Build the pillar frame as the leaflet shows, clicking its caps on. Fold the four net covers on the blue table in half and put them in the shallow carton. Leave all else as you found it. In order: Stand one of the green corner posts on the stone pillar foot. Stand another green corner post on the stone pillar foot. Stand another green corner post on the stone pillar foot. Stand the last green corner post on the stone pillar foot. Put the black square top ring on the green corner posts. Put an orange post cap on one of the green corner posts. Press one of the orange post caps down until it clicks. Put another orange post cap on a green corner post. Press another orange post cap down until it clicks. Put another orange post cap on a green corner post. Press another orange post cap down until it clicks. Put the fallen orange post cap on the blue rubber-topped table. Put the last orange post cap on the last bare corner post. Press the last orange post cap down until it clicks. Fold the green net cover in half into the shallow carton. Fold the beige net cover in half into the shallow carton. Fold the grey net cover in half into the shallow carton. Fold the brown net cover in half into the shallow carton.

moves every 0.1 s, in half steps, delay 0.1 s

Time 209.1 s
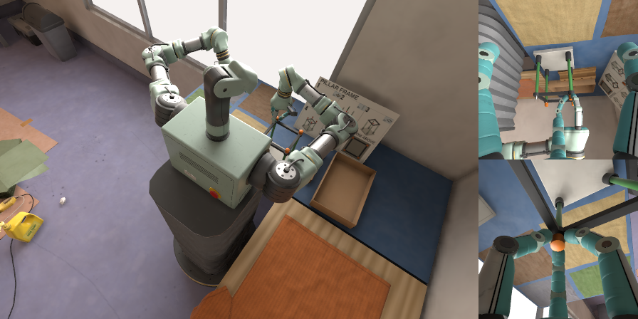C558 R561715447500600500400500500017t500483647i514508647m485509647e608670396 L511707481539584461531527591142t500582647i571459647m429459647e423672478

Rt500506497i492495496m507496496
hold
hold
hold
R499494497
hold
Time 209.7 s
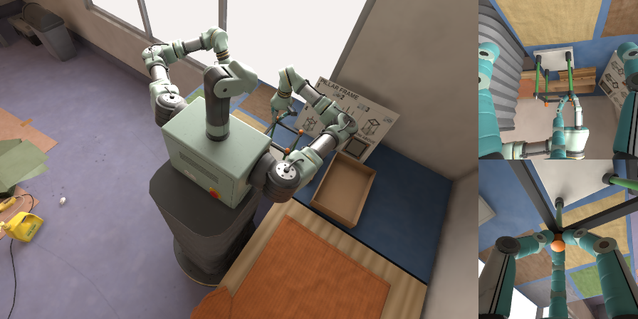C558 R561716447500600500400500500013t500485646i512507647m487508646e608670396 L511707481539584461531527591142t500582647i571459647m429459647e423672478

R499492497
hold
R502494496
hold
hold
hold
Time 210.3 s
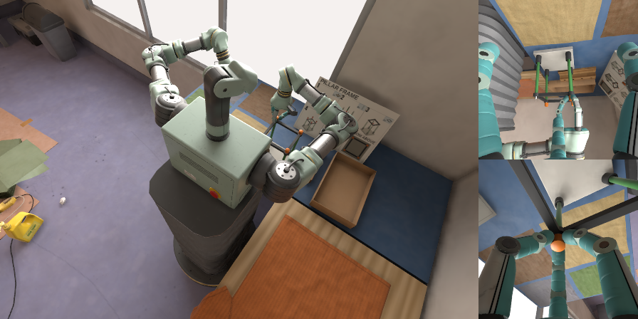C558 R561715447500600500400500500013t500485646i512507647m487508646e608669396 L511707481539584461531527591142t500582647i571459647m429459647e423672478

R499498497
R499500497
R499502497
R500504496
hold
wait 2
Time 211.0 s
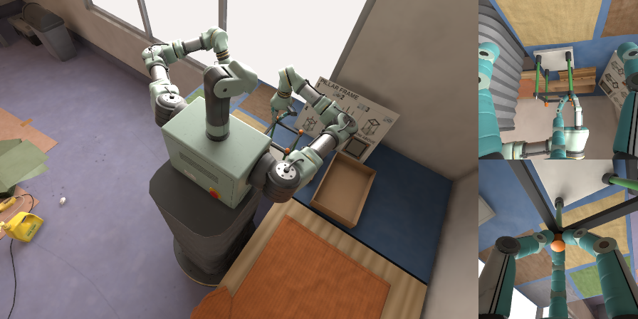C558 R561716447500600500400500500013t500485646i512507647m487508646e608670396 L511707481539584461531527591142t500582647i571459647m429459647e423672478

Rt500503498i495498497m504497498
Rt500501499i498499499m501499499
R501498498t500499500i501500500m499500500
Rt500498500i502501500m498501500
Rt500497500i503502500m497502500
Rt500496500i504502500m496502500
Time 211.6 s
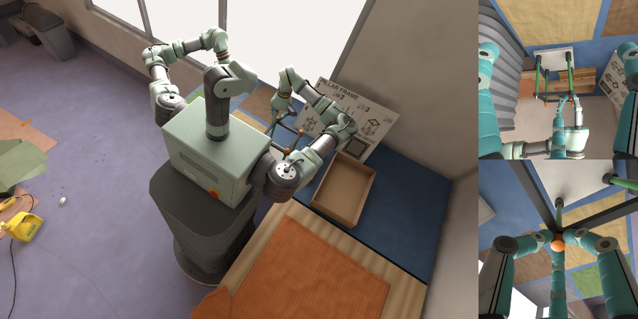C558 R561716447500600500400500500017t500483646i514508647m485508646e608670396 L511707481539584461531527591142t500582647i571459647m429459647e423672478

Rt500495500i506504500m495503500
Rt500496500i505503500
hold
hold
hold
hold
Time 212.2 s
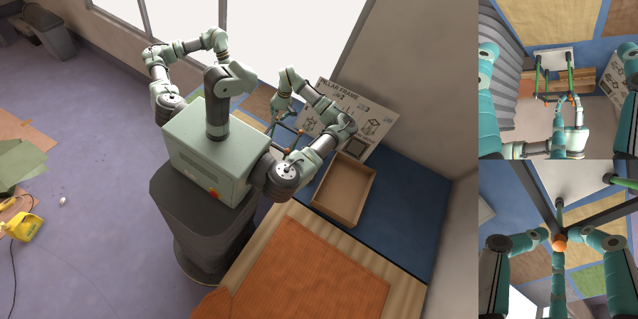C558 R561716447500600500400500500029t500478646i520511646m480511646e608670396 L511707481539584461531527591142t500582647i571459647m429459647e423672478

R500478496
R500460496
R500442496
R499438497
R499436497
R499440497
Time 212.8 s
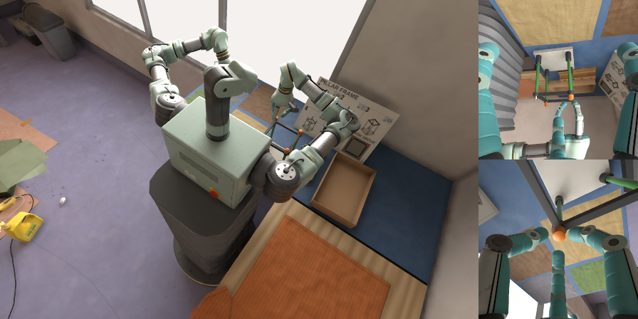C558 R561709446500600500400500500030t500478646i520512646m480512646e609665397 L511707481539584461531527591142t500582647i571459647m429459647e423672478

R500456496
R500476496
hold
hold
hold
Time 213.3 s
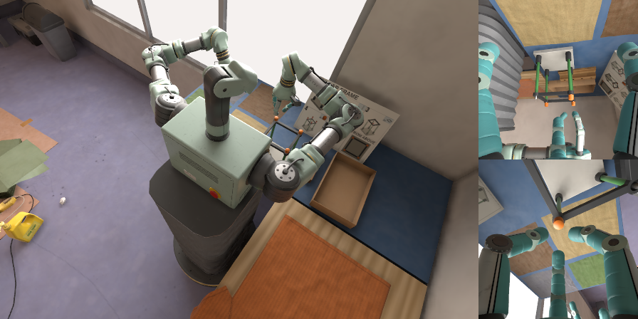C558 R561701446500600500400500500030t500478646i520512646m480512646e608659397 L511707481539584461531527591142t500582647i571459647m429459647e423672478

B498501500
B492506500
B483512500
R494494494 B474519499
B465524499
B458530500
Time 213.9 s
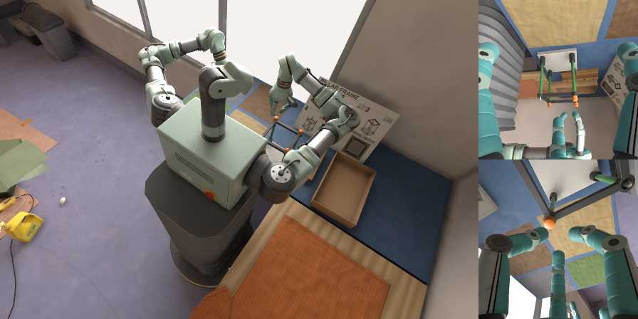C558 R555701444500600500400500500030t500477646i520512646m480512646e601659395 L505707478538584461531528591142t500582647i571459647m429459647e416672476

B452534500
B447537500
B444539499
B442541499
B442541499
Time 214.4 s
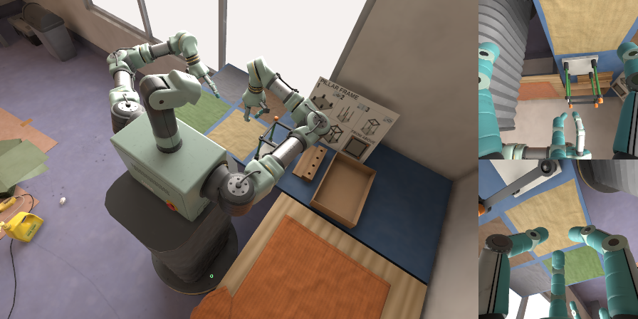C558 R526701433500600500400500500030t500477646i520512646m480512646e573659384 L476707468539584461531527591142t500582647i571459647m429459647e388672465

B443540500
B447538500
B451535499
B456530499
B463526500
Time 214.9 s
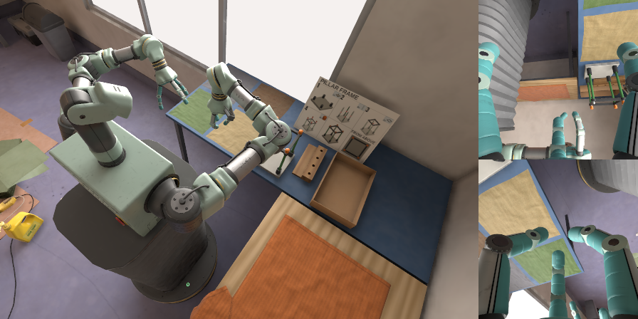C558 R493701421501600500400501500030t500477646i520512646m480512646e540659372 L443707456539584461532527591142t500582647i571459647m429459647e356672454

B471520500
B480514500
B489508500
hold
hold
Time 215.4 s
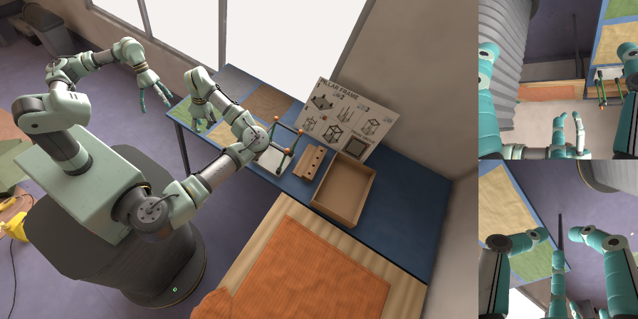C558 R477701415501600500400501500030t500477646i520512646m480512646e525659366 L427707450539584461532527591142t500582647i571459647m429459647e341672449

hold
hold
hold
hold
hold
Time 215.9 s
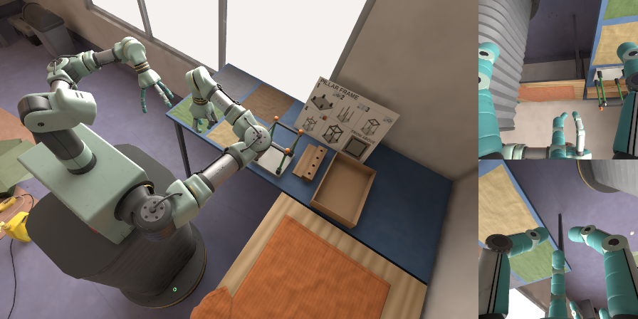C558 R478701416500600500400500500030t500477646i520512646m480512646e525659366 L428707450539584461532527591142t500582647i571459647m429459647e340672448

hold
hold
hold
hold
hold
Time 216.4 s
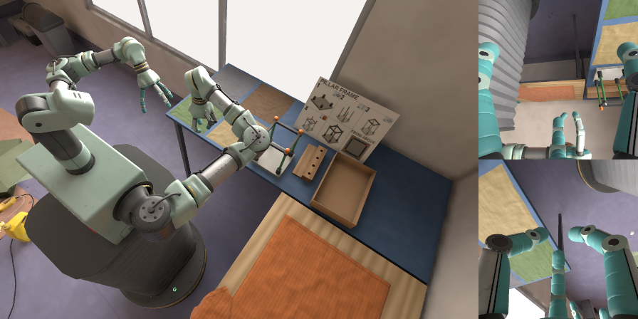C558 R478701416500600500400500500030t500477646i520512646m480512646e525659366 L428707450539584461532527591142t500582647i571459647m429459647e340672448

hold
R505514491500504500500t500491500i508504500m492504500
R510536485500510500500t500482500i515508500m485509500
R515566476500518500500t500476500i521512500m479512500
R519588469500524500500t500474500i523514500m477514500
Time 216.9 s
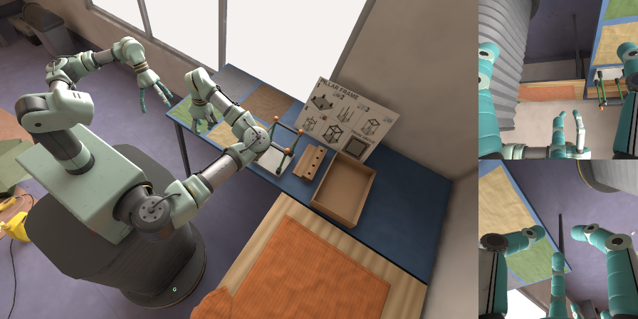C558 R478703415500600500400500502044t500469646i526515647m474515646e525661366 L428707450539584461532527591142t500582647i571459647m429459647e340672448

R522602464500528500500t500474500i524514500m476514500e524574463
R522606462500528500500t500479500i520511500m480511500e521574461
R522608462500528500500e522574455
R522608462500528500500
R522608462500528500500e516570454
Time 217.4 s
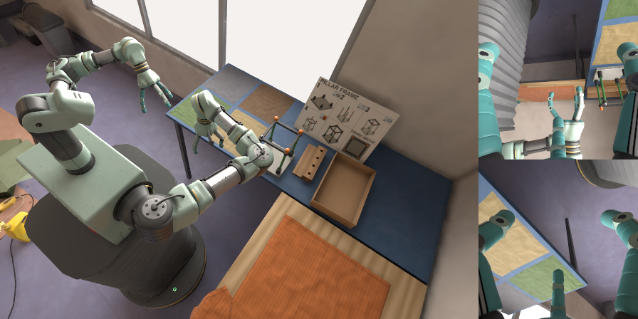C558 R482723409500600500402500520116t500434647i557533647m443533647e530675358 L428707450539584461532527591142t500582647i571459647m429459647e340672448

R522608462500528500500e514564453
R522606462502528501500e512558452
R522608462502530501500e510556451
R522608462500530500500
R522608464500530500500e502556454
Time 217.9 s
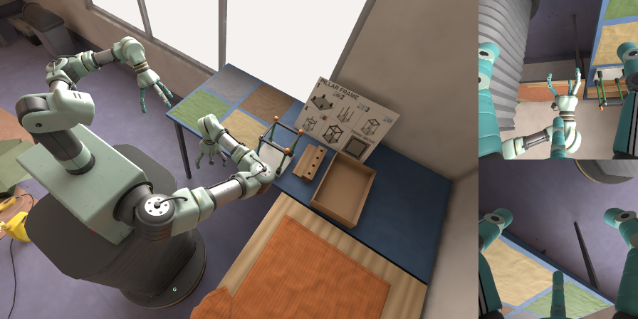C558 R487746402500600500408500540119t500432647i559533647m441534647e533688348 L428707450539584461532527591142t500582647i571459647m429459647e340672448

R522608462500528500500e501552455
R524606463501528498500
R522606462500528500500
R522608462500528500500
R522608464502528501500
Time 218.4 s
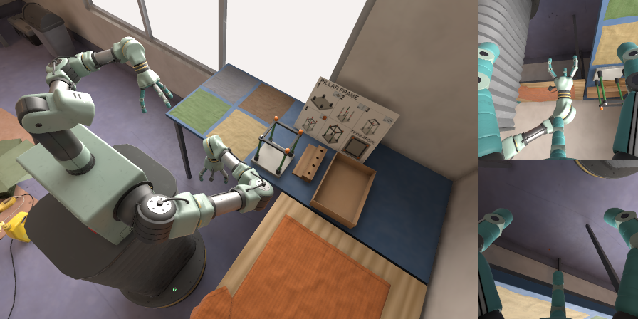C558 R491768395500600499418501558119t500432647i559533647m441534647e533700339 L428707450539584461532527591142t500582647i571459647m429459647e340672448

R524608463503528499500
R524608463501530498500
R522606462500530500500
R522608464500530500500
R522604464500528500500
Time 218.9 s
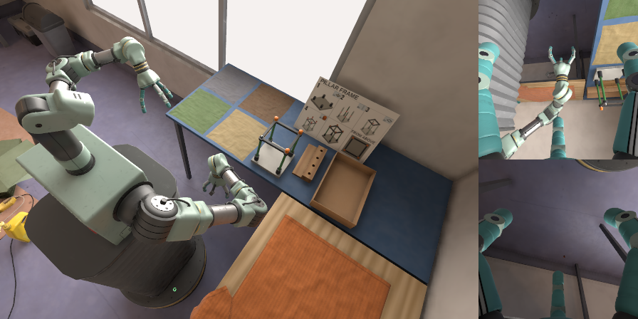C558 R496791388500600500432500573119t500432647i559533647m441534647e529713328 L428707450539584461532527591142t500582647i571459647m429459647e340672448

R519590469503524499500
R514570474503518499500
R508542484
R505520491500506500500
hold
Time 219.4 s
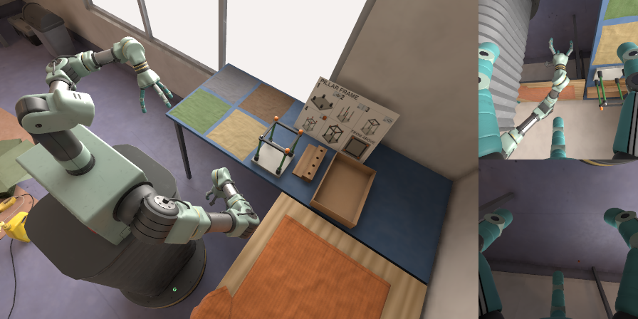C558 R499809382500600500444500583119t500432647i559533647m441534647e523722321 L428707450539584461532527591142t500582647i571459647m429459647e340672448

hold
hold
R503478495500492500500t500496500i503502500m497502500
R506456492500484500500t500488500i511507500m489506500
R513424489500472500500t500487500i511507500m488507500e547450498
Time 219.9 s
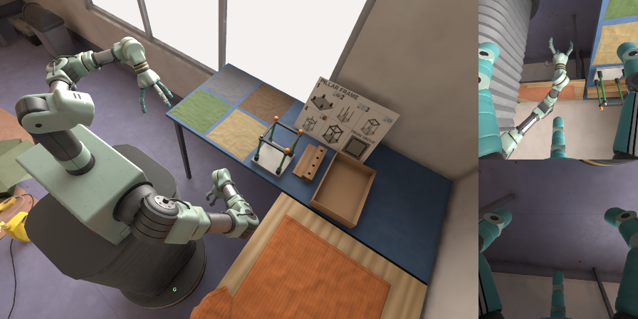C558 R500808382500600500444500583124t500430647i561535647m439535647e523722321 L428707450539584461532527591142t500582647i571459647m429459647e340672448

R515400485500464500500e558434497
R518386483500456500500
R519380481500454500500t500499500
R519378481500454500500m501500500
R519378481500454500500
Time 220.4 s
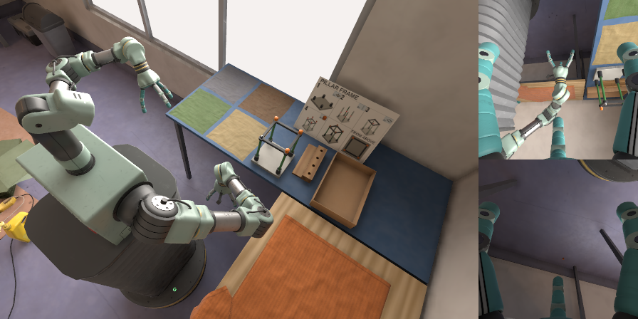C558 R503788379500600500424500564142t500418647i571541647m428541647e534710319 L428707450539584461532527591142t500582647i571459647m429459647e340672448

R518378480500454500500
R519380481500454500500
R519380481500454500500
R518380483497456501500
R518378483497456501500
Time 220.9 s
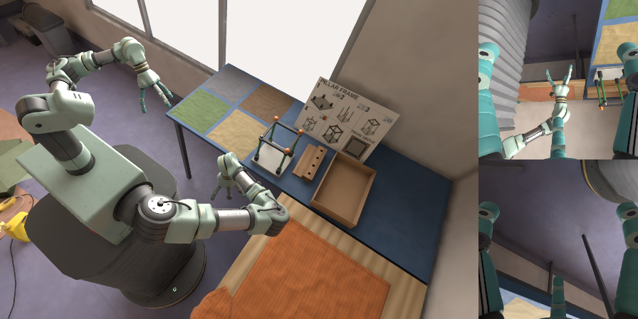C558 R507763375500600501407500536142t500418647i571541647m429541647e543694317 L428707450539584461532527591142t500582647i571459647m429459647e340672448

R518378483498456499500e530410491
R518378480500454500500e525410486
R518380480500454500500e522410484
R519380481500454500500
R519380481500454500500
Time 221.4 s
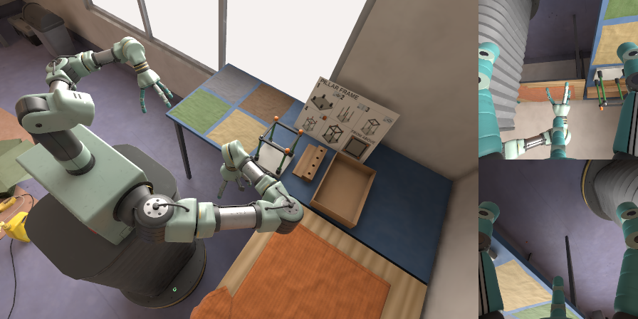C558 R511739372500600500400500505142t500418647i571541647m429541647e549675314 L428707450539584461532527591142t500582647i571459647m429459647e340672448

R519378481500454500500
R518378483500454500500
R517378482497454501500
R517380482498454499500
R518380483500454500500
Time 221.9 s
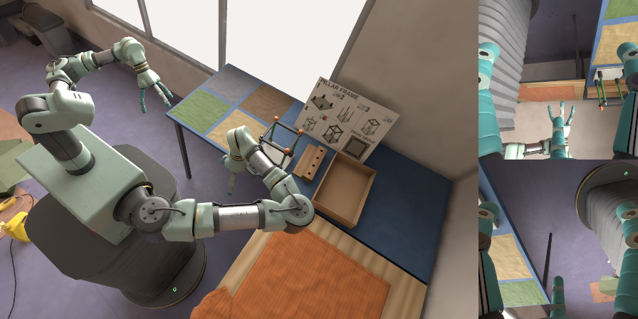C558 R515714369500600500404500473142t500418647i571541647m429541647e552659309 L428707450539584461532527591142t500582647i571459647m429459647e340672448

R518382483500456500500
R516396483500462500500
R512418486500470500500
R506450489500482500500
hold
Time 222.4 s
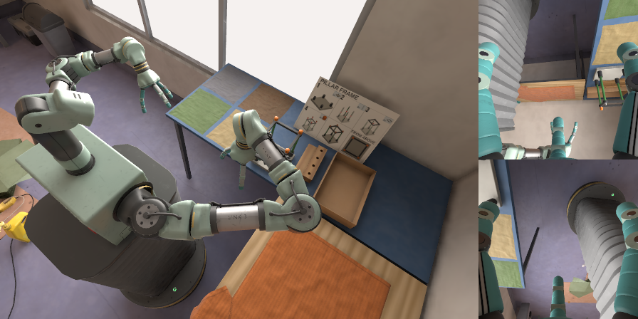C558 R519694366500600501415501448142t500418647i571541647m429541647e551645304 L428707450539584461532527591142t500582647i571459647m429459647e340672448

hold
hold
hold
B500501500
B502505500
R498498499 B504512500
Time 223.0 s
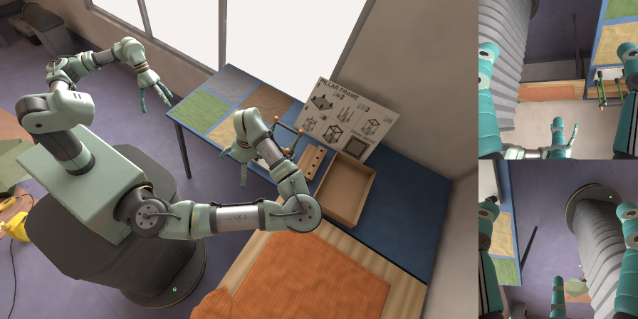C558 R519692365500600500416500446142t500418647i571541647m429541647e551644303 L428707450539584461532527591142t500582647i571459647m429459647e340672448

B506519500
B508525500
B510531500
B512538500
B514543500
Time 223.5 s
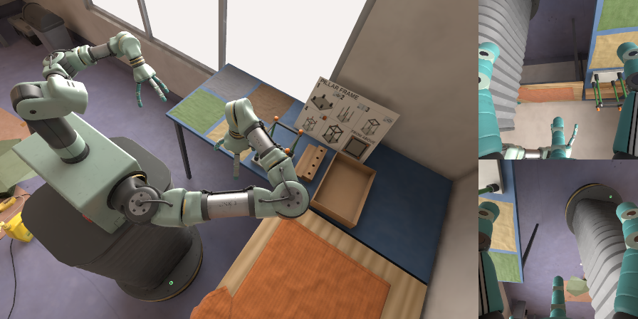C558 R511692376500600500416500446142t500418647i571541647m429541647e544644313 L420707460539584461532527591142t500582647i571459647m429459647e334672457

B516548501
B517552501
B518557500
B519561500
B521564500
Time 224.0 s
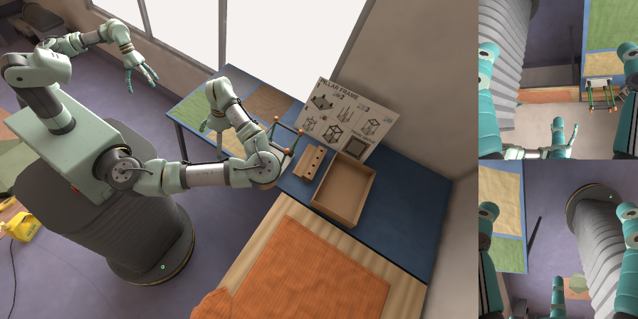C558 R495692398500600500416500446142t500418647i571541647m429541647e528644333 L404707482539584461532527591142t500582647i571459647m429459647e318672478

R496496500 B522567501
B523569501
B523571501
B523572500
B523573500
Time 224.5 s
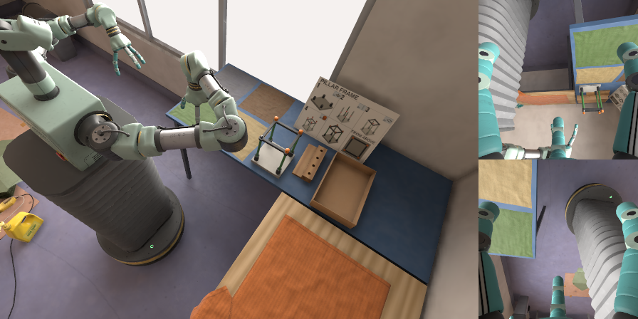C558 R472692428500600500416500446142t500418647i571541647m429541647e506644363 L381707512539584461531527591142t500582647i571459647m429459647e296672507

B524573500
B524573501
B523571501
B522569500
B522567500
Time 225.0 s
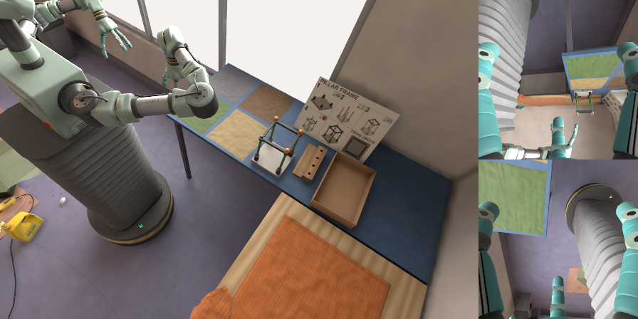C558 R448692459500600500416500445142t500418647i571541647m429541647e483644394 L357707543539584461531527591142t500582647i571459647m429459647e271672538

B521564500
B519560501
B518556500
B517553500
B516548500
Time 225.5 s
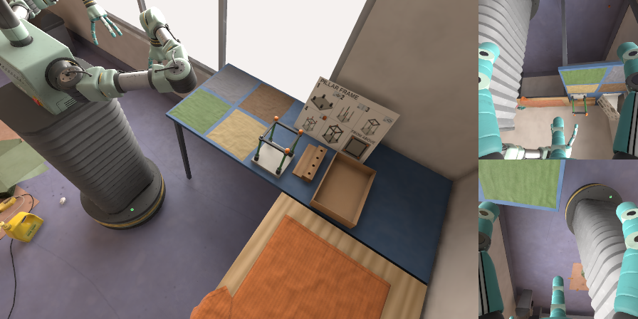C558 R428692485500600500416500445142t500418647i571541647m429541647e462644421 L336707569539584461531527591142t500582647i571459647m429459647e251672565

B513542501
B512536501
B510530500
B508524500
B505518500
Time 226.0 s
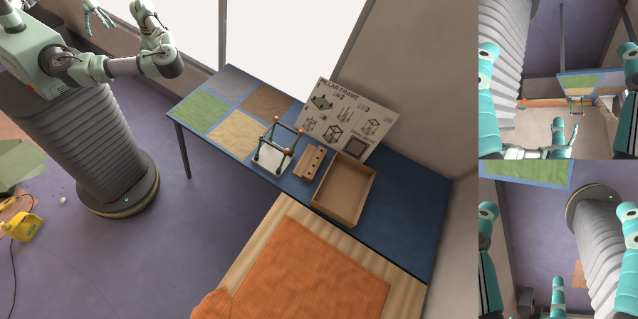C558 R415692502500600500416500445142t500418647i571541647m429541647e449644438 L324707586539584461531527591142t500582647i571459647m429459647e237672582

B504512500
hold
B500502498
B498502494
B497505488
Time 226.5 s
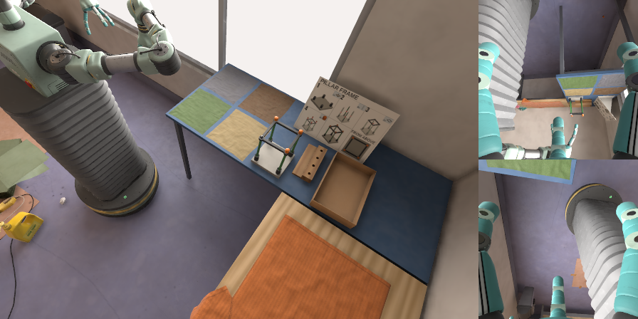C558 R413692505500600500416500446142t500418647i571541647m429541647e445644443 L322707589539584461531527591142t500582647i571459647m429459647e234672587

B497507482
B496509476
B495511471
B494513467
B493515462
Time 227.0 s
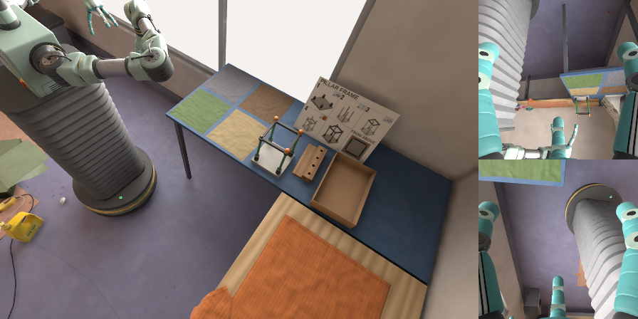C558 R411692497500600500412500452142t500418647i571541647m429541647e439644434 L327707588536584458539527588142t500582647i571459647m429459647e238672592

B492516457
B491518451
B490520447
B489522443
B489524439
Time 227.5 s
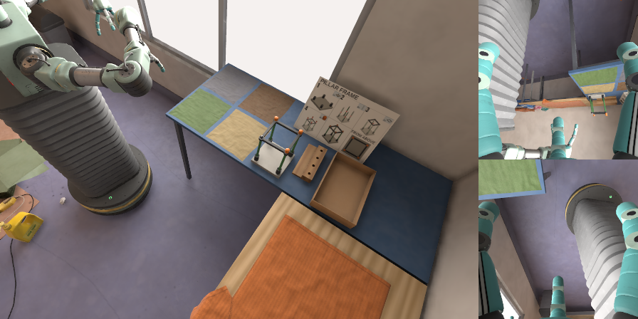C558 R405692480500600500405500468142t500418647i571541647m429541647e423644415 L338707584528584453553527580142t500582647i571459647m429459647e250672603

B489525435
B488527431
B488528427
B487529424
B487530421
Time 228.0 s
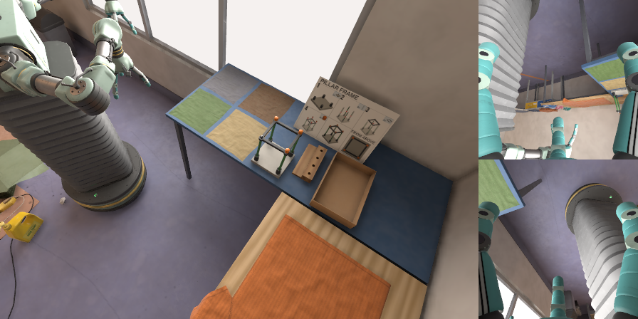C558 R392692459500600500400500492142t500418647i571541647m429541647e395644392 L352707576516584448571527565142t500582647i571459647m429459647e271672615

B486532419
B486533416
B485533414
B485534412
B485535411
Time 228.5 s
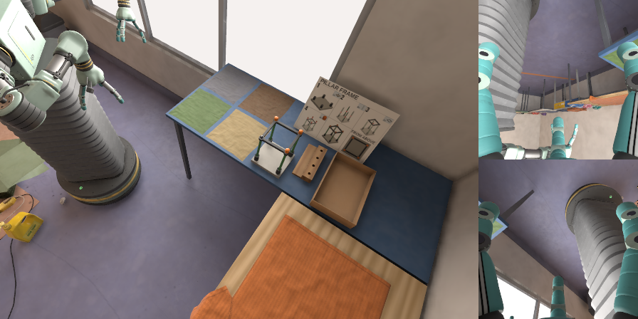C558 R369692438500600500402500521142t500418647i571541647m429541647e353644373 L365707562500584445587527541142t500582647i571459647m429459647e299672623

B485535410
B485535409
B485536408
B485536408
B485535409
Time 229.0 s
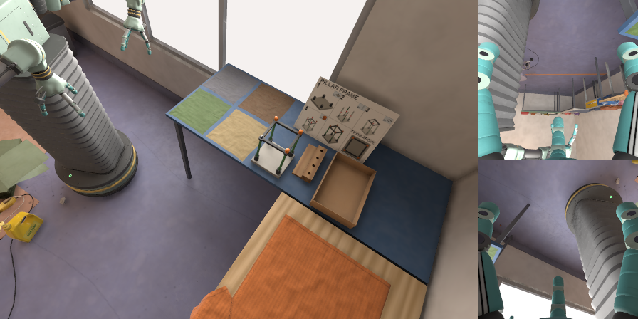C558 R339692424500600500414500552142t500418647i571541647m429541647e303644368 L375707543482584448596527511142t500582647i571459647m429459647e332672622

B485535409
B485535410
B485535411
B485534413
B485533414
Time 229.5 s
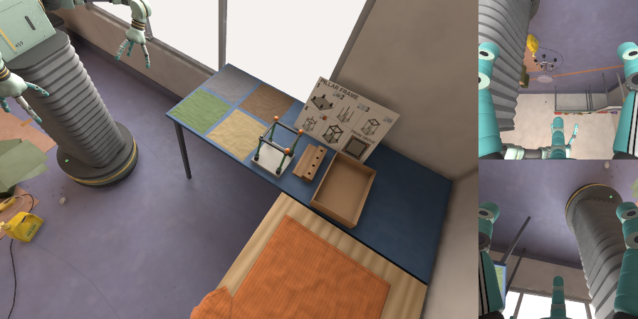C558 R306692420500600500435500576142t500418647i571541647m429541647e253644379 L378707522467584457594527480142t500582647i571459647m429459647e362672610

B486532416
B487532419
B487531422
B487529424
B487528427
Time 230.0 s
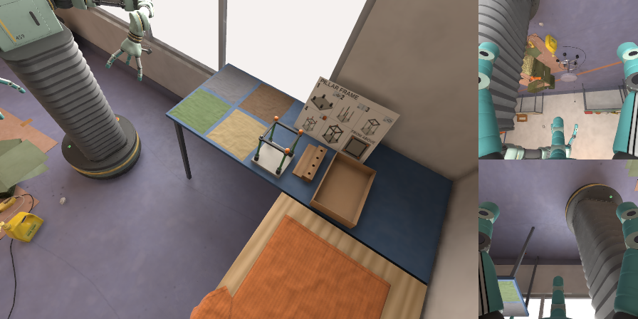C558 R277692426500600500460500592142t500418647i571541647m429541647e214644402 L375707502456584468584527454142t500582647i571459647m429459647e386672591

B488527431
B489525435
B489523439
B490522443
B490520448
